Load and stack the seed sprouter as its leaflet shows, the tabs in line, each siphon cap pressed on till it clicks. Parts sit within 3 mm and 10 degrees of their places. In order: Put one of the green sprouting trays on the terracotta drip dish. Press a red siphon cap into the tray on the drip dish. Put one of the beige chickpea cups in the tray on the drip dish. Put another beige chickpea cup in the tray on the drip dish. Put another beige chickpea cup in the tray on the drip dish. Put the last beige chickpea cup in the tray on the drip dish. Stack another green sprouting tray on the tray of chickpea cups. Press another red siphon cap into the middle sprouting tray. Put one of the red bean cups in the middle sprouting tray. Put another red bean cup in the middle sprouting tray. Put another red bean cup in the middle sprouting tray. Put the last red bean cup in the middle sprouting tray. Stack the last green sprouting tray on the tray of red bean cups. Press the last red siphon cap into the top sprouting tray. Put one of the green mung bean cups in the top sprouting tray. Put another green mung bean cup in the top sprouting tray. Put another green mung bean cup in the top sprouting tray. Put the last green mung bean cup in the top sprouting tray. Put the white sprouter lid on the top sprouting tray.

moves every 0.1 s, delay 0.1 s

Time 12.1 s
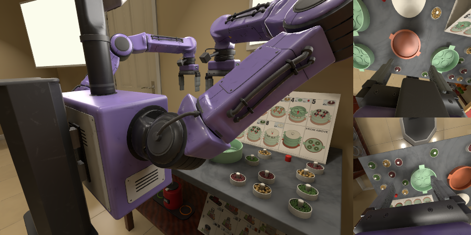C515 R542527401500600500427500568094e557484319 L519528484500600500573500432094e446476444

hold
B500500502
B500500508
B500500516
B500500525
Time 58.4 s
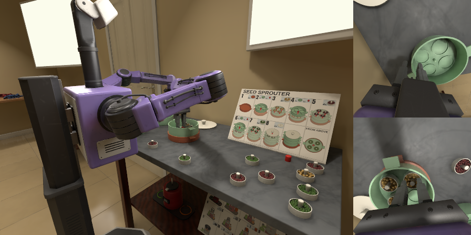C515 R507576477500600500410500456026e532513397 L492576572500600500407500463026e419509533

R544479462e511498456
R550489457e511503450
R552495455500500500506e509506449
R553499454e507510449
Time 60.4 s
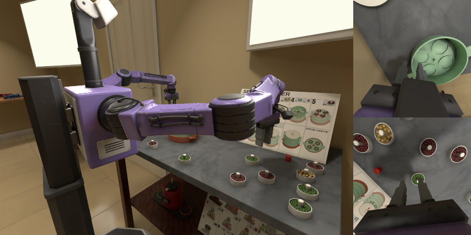C515 R588574406499600501410500456032e532525343 L492576572500600500407500463026e419509533

R551510456e506507512
R547510460
R541511465
R531510474
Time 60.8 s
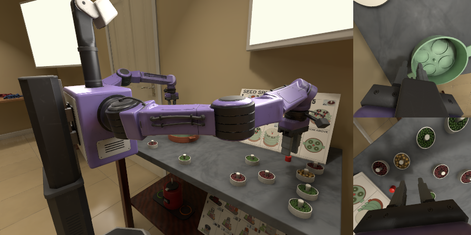C515 R604577391499600500410499456032e534526346 L492576572500600500407500463026e419509533

R522509482
R512506490
hold
hold
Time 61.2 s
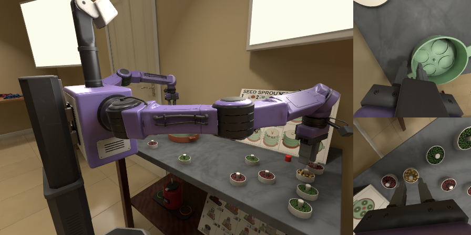C515 R613580384499600500410500456032e536528351 L492576572500600500407500463026e419509533

hold
hold
hold
R500506500
R501513500
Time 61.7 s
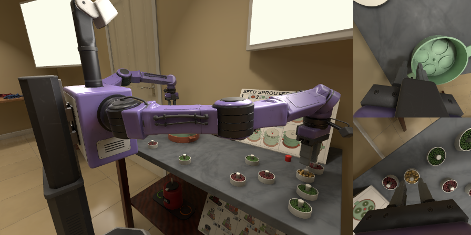C515 R613580384500600500410500456032e536528351 L492576572500600500407500463026e419509533

R501521500
R501524500
R500522500
R500517500
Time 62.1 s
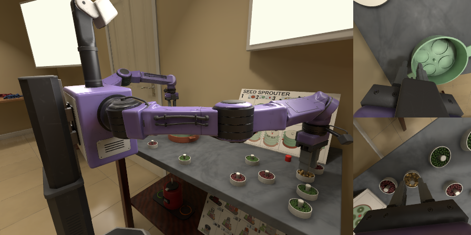C515 R613587384500600500410500456032e536529352 L492576572500600500407500463026e419509533

hold
R500505500
hold
hold
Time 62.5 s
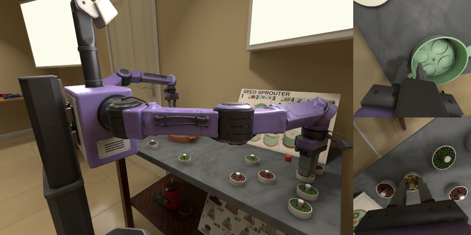C515 R613590384500600500410500456032e536531352 L492576572500600500407500463026e419509533

hold
R499499500500500500468
hold
hold
R500500500
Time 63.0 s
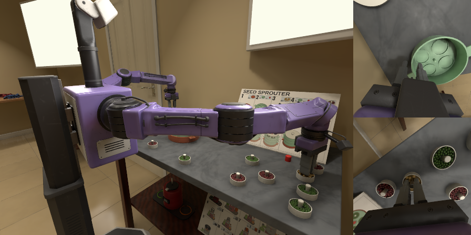C515 R613590384500600500410500456012e536531352 L492576572500600500407500463026e419509533

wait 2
R500498501
R498491502
R495481505
R485472514
R473467524e495490485
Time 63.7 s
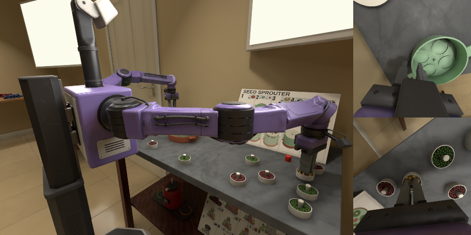C515 R613588384500600500410500456011e536530351 L492576572500600500407500463026e419509533

R462468535e494493483
R455471541 Le499502501
R452476545
R450481546
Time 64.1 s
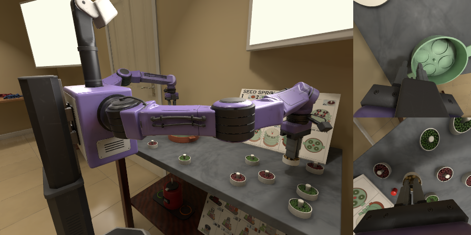C515 R603578394501600500410501456011e534527346 L492576572500600500407500463026e419509533

R449484548
R448486548
R447487548
R447489548
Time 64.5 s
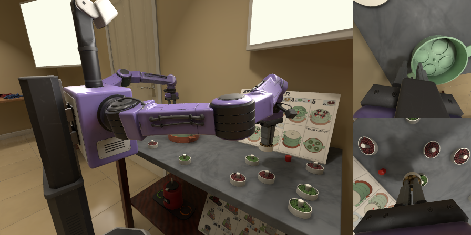C515 R587572409501600500410501456011e533524345 L492576572500600500407500463026e419510533

R447490549
R448491549e505490520
R448491549e506490525
R448491549e506490529
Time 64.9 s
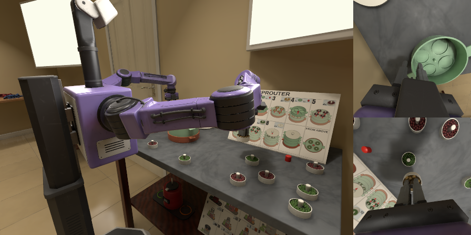C515 R570569425501600500410500456011e534521350 L492576572500600500407500463026e419510533

R447492548
R447492548
R447493548
R448493548e501487541
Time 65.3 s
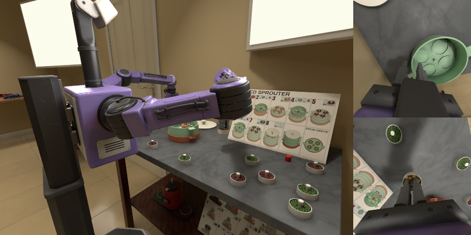C515 R553566441500600499410500456011e536517359 L492576572500600500407500463026e419510533

R448494548e499489544
R448495548e497490546
R448495549e493488549
R448495549e490488550
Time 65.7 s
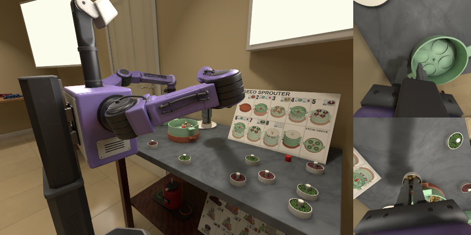C515 R536564457500600499410500456011e536512374 L492576572500600500407500463026e419510533

R448496549e487490551
R448497548e483490553
R448499548e480493552
R449501547e477495552
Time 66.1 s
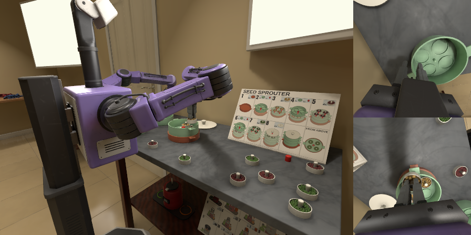C515 R519563473500600499410500456011e532508391 L492576572500600500407500463026e419510533

R452505544e476499548
R459508539e477502542
R470511528
R481512519
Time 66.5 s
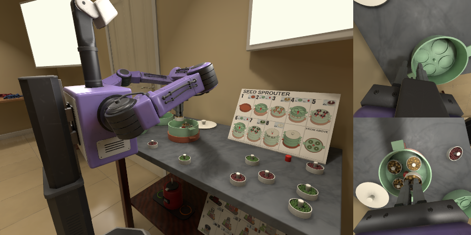C515 R503564488500600499410500456011e525507408 L492576572500600500407500463026e419510533

R491509509
hold
hold
hold
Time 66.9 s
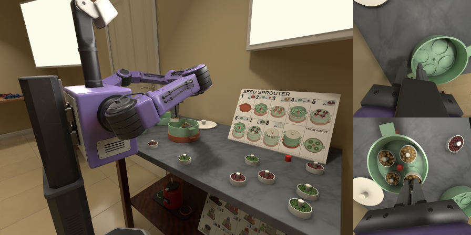C515 R498567493500600500410500456011e522509413 L492576572500600500407500463026e419510533

R500500500
hold
R500504500500500499500 L500505500
R500510500501500498500 L500513500
R500518501502500496500 L499524500
R500524501503500495500e503510502 L499533500
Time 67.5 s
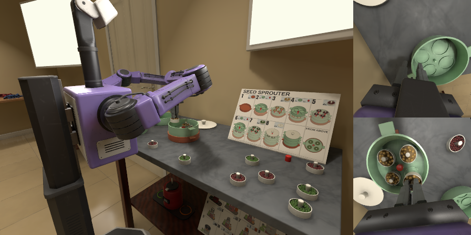C515 R498568493501600500410501456011e522509413 L492577572500600500407500463026e419510533

R501526501502500495500 L500535500
R500524500 L500530500
R501519500 L500520499
R500513500
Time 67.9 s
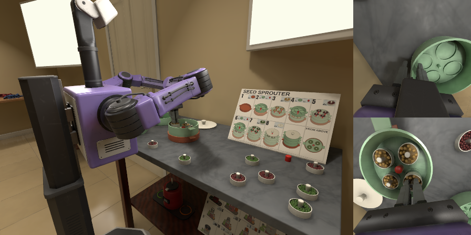C515 R499576493506600502410506456011e522512413 L492588572500600500407500463026e420514534

R500509500 L500504500
R500506500 L500501500
R500504500
hold
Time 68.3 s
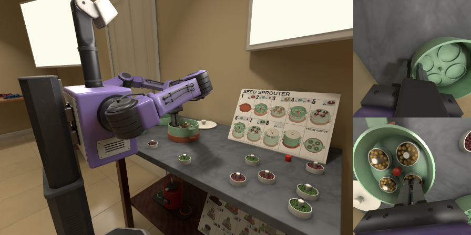C515 R499580494506600502410507456011e523513414 L492590572500600500407500463026e420515534

hold
R500501500500500500515 L500499500500500500474
hold
hold
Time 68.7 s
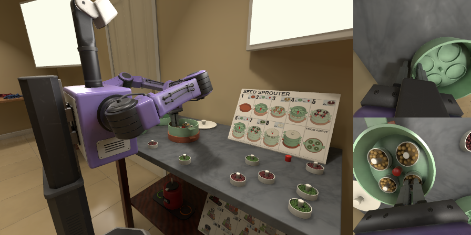C515 R499580494507600502410507456011e523514414 L492590572500600500407500463009e420515534

hold
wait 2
R500498499
R500490499 L500494500
R501480497e500492496 L500486499
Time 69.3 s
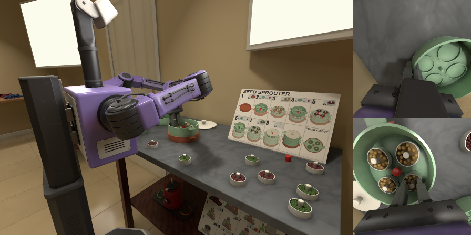C515 R499580494507600502410507456026e523514414 L492590572500600500407500463007e420515534

R506470487500499500500e506486484 L501475497500499500500
R512465474e512483472 L502465494500497500500
R521470458500498500500e520484457 L505458487500495500500
R527480445499498501500e525491445 L509455480500492501500
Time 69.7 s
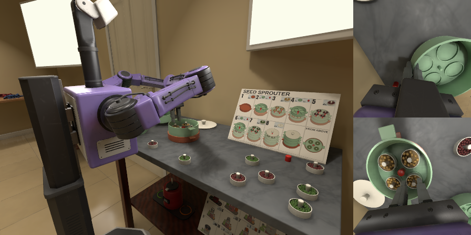C515 R501571489507600502411507456026e524510410 L493582571501600500408501461007e419512534

R531490438499497501500e526498438 L513457472500489501500
R532496435499497501506e523502434 L516463465499486501500
R532500435499497501500e519506431 L518470460499484501500
R531502434499497502500e514509430 L518477457499482501500
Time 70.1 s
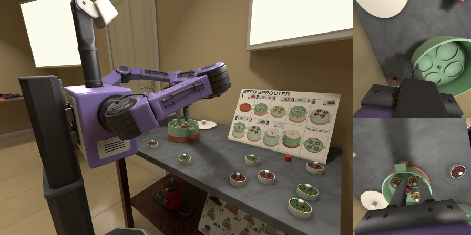C515 R511567469506600503412506453032e532508391 L497569562500600500414500449007e419505531

R531504434498497502500e509512430 L518483454499482501500e510484486
R532505434e503515430 L518488453499482501500e510485486
R532507434498497501500e498518430 L518492453499482501500e511486484
R532507435e492521430 L517494453499481500500e512486484
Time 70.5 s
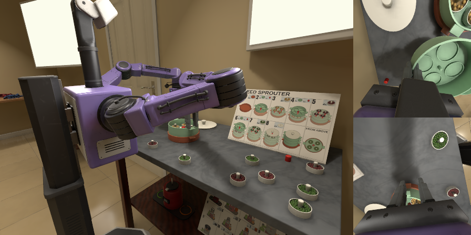C515 R521569448504600502413505450032e536512368 L503564547500600500426500433007e422498526

R531508434499497501500 L516496452500481500500e513486483
R531508434499497501500 L516497452500481500500
R531509434498497501500 L515498451499482501500
R532509435498497501500 L515499451499482501500
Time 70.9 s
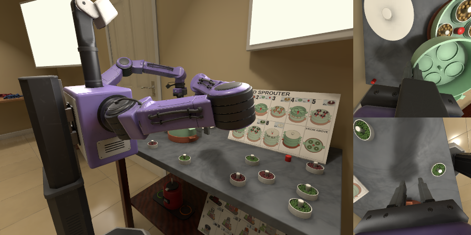C515 R531571427503600502415504447032e532519344 L508563531500600500443500418007e426494520

R532510435498497501500 L514500451499483501500
R532510435498497501500 L513501453499483500500
R531511434498497501500 L511502459499485500500
R531512436 L509504465499488500500
